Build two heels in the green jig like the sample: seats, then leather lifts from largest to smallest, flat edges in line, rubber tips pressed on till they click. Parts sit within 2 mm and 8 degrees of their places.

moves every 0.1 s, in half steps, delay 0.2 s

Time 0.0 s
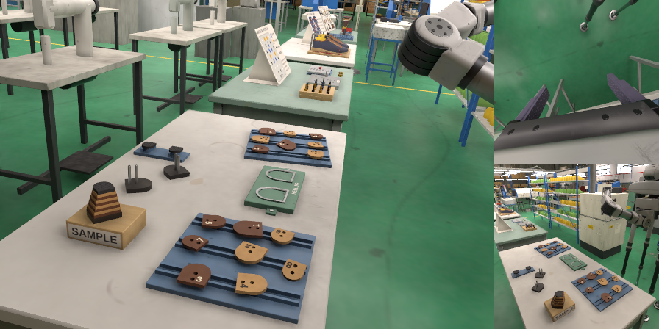C523 R666555511500600500467500406110e591521465

hold
B503498500
B510494500
B521488500
B532482500
B542476499
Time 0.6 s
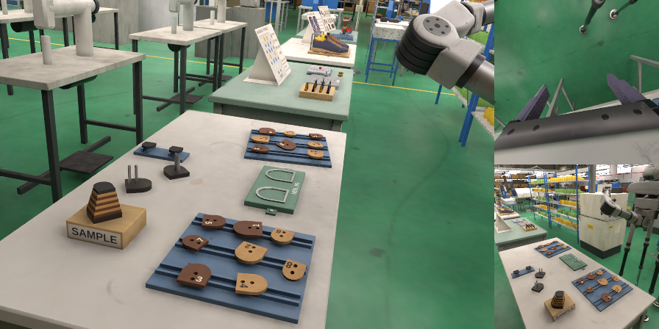C523 R664554513500600500467500406110e590521467

B549472499
B555469499
B559467500
B560465499
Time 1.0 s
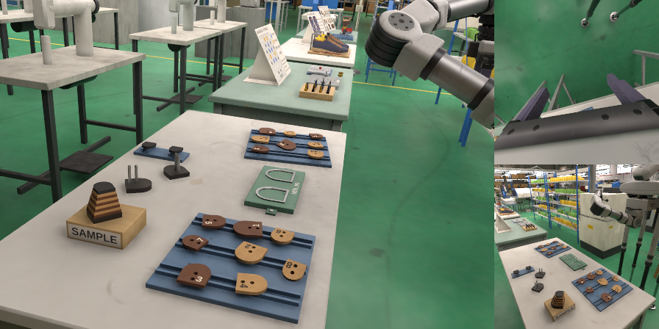C523 R649555531500600500466500406110e574521486

B559466499
B556467499
B552471500
B545474500
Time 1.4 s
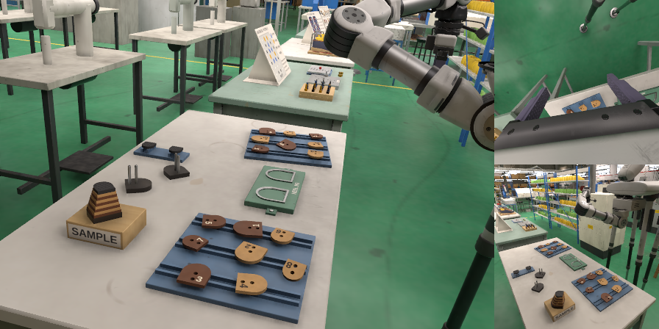C523 R631555553500600500466500406110e556521507

B537479499
B527484499
B516491500
hold
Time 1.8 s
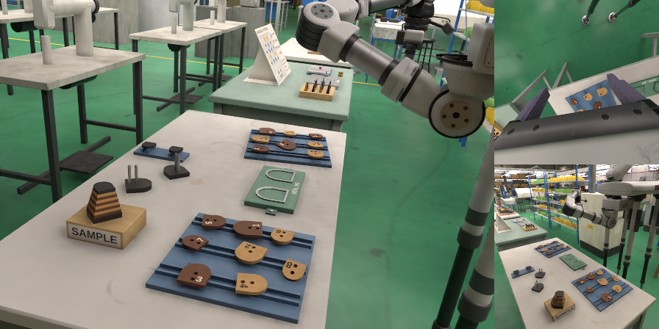C523 R620555566500600500466500406110e546521519

hold
hold
hold
hold
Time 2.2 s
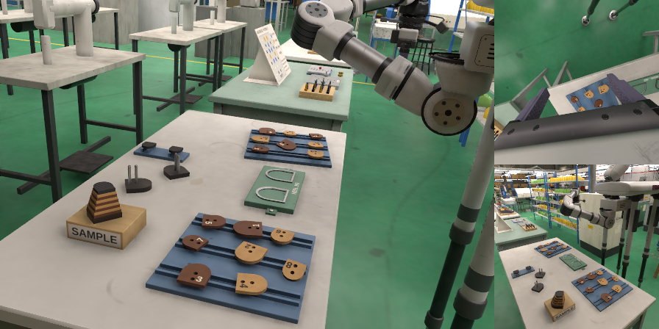C523 R618555568500600500466500406110e544521523

hold
hold
R486504494500498500500
R469508487500496500500
R445514476500494500500
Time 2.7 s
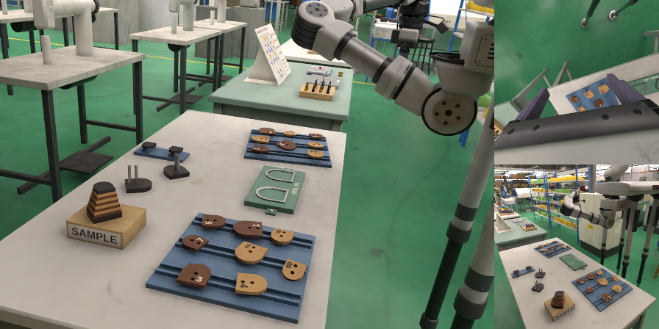C523 R617555568500600500467500406110e543522522

R427518468500492500460e462504412
R410524461500490500500e457508389
R400526454500488500500e463506375
R396528454500488500500e470512371
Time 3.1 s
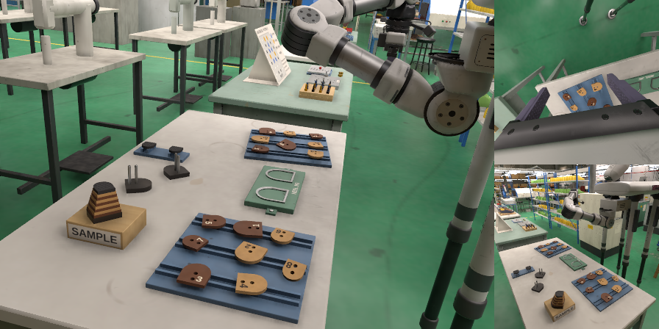C523 R605558563500600500471500404110e537524512

R396528454498488501500e484502367
R398526454498490501500e493506373
R395526453498488501500e499516384
R396526454500488500500e509510385
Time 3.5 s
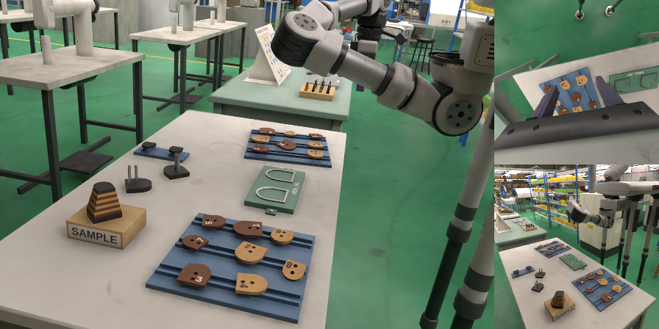C523 R582564552500600500480500402070e531526479

R396526454500488500500e515510398
R396526454501488502500e517516406
R396528454501488502500e525504413
R394528455501488502500e527502426
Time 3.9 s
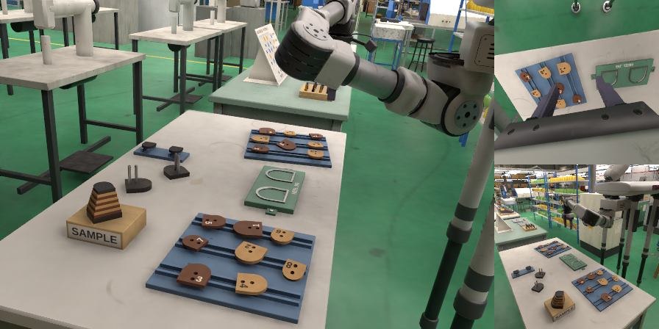C523 R560570543500600500488500401070e533530458

R393526454498488501500e522514437
R394526455500488500500
R394526455500488500500
R396526454501488502500
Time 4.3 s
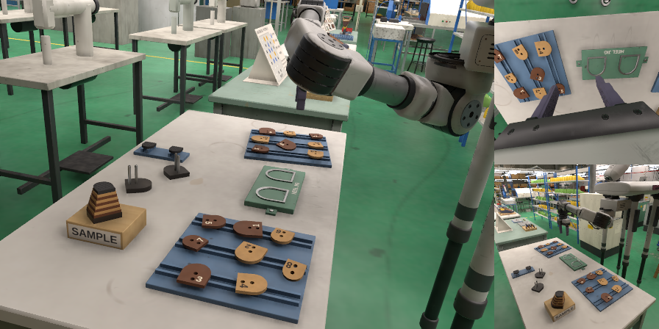C523 R538576533500600500496500400070e538533444

R396526454499488503500
R396528454498488501500
R394528455498488501500
R394528455501488502500
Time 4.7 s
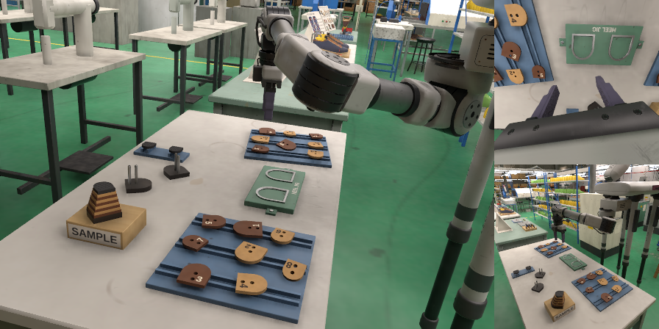C523 R519580525500600500504500400070e540537438

R394526455501488502500
R395526457501488502500
R393526458501488502500
R395528457500488500500
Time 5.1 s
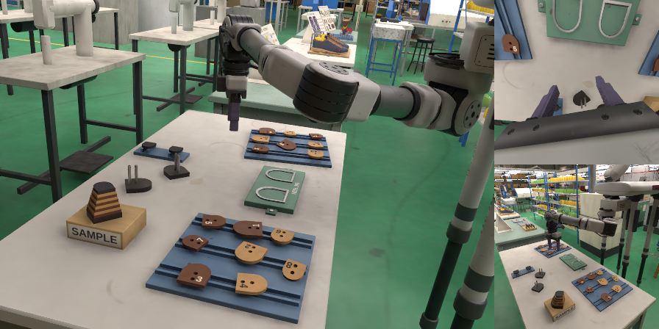C523 R495587514500600500513500401070e540542436

R395528457498490501500
R393528458499490503500
R393526458499488503500
R393528458501488502500
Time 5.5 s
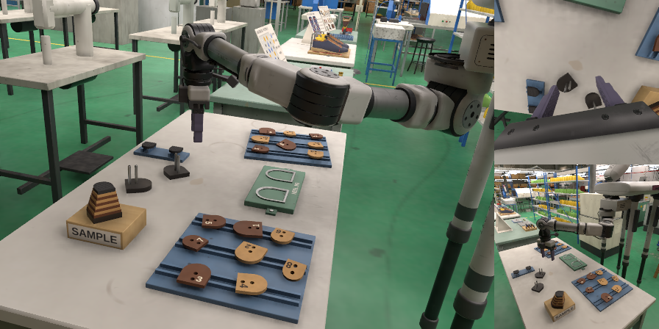C523 R476592506501600500520500402070e538544439

R396528459501488502500
R402532462501488502500
R414532468499490503500
R443532482
